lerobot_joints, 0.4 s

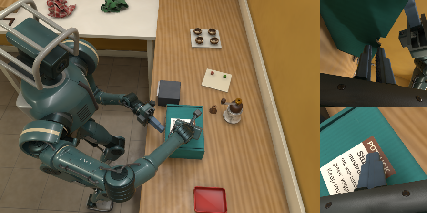R joints 103 29 -114 85 -58 34 -28, 568 -13 105, 25 63 -74, 93 -37 0, 0. L joints -4 4 -27 127 -158 41 80, 434 -21 85, 74 -66 -14, 18 0 98, 9. Torso joints 389. Base. Camera 443 -599 1054, -2 59 -81, 100 4 1
{"right_j1.pos": 102.7, "right_j2.pos": 28.7, "right_j3.pos": -113.6, "right_j4.pos": 85.5, "right_j5.pos": -58.0, "right_j6.pos": 34.0, "right_j7.pos": -27.7, "right_grip.pos": 0, "left_j1.pos": -4.1, "left_j2.pos": 4.1, "left_j3.pos": -27.3, "left_j4.pos": 126.9, "left_j5.pos": -158.4, "left_j6.pos": 41.1, "left_j7.pos": 80.1, "left_grip.pos": 8, "t1.pos": 389.0, "forward.pos": 0.0, "left.pos": 0.0, "turn_left.pos": 0.0}

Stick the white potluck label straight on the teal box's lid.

{"right_j1.pos": 105.1, "right_j2.pos": 30.2, "right_j3.pos": -116.6, "right_j4.pos": 92.0, "right_j5.pos": -60.7, "right_j6.pos": 31.2, "right_j7.pos": -22.7, "right_grip.pos": 0, "left_j1.pos": -3.9, "left_j2.pos": 4.0, "left_j3.pos": -27.2, "left_j4.pos": 126.8, "left_j5.pos": -158.4, "left_j6.pos": 41.2, "left_j7.pos": 80.1, "left_grip.pos": 8, "t1.pos": 388.8, "forward.pos": 0.0, "left.pos": 0.1, "turn_left.pos": 0.0}
